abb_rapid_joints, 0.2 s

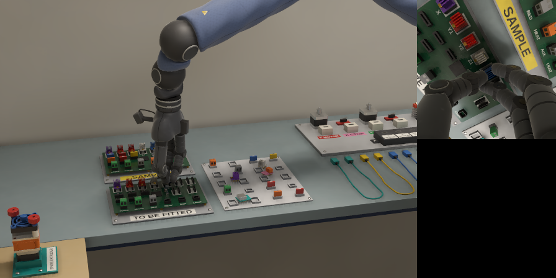R joints 115 10 -126 83 -62 25 -119, 887 -8 39, 6 -2 -100, 18 -98 3, 0, tips 0 -9 175, 15 17 178, -15 -2 173. Torso joints 527. Base. Camera 6 1234 774, 48 -78 -39, -85 -52 -1
MoveAbsJ [115.2,10.0,-126.1,82.5,-61.8,24.6,-118.9], vmax, fine, tool0;
g_MoveTo 0.0;
Set_thumb [0.0,-9.4,174.6];
Set_index [15.2,16.7,177.8];
Set_middle [-15.2,-1.8,172.9];
Set_torso [526.6];
Set_base [0.0,0.0,0.0];

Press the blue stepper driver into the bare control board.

MoveAbsJ [115.4,9.9,-126.2,82.3,-62.3,25.2,-119.2], vmax, fine, tool0;
Set_thumb [0.0,-1.4,171.6];
Set_index [15.2,8.7,175.8];
Set_middle [-15.2,-4.8,171.9];
Set_torso [525.7];
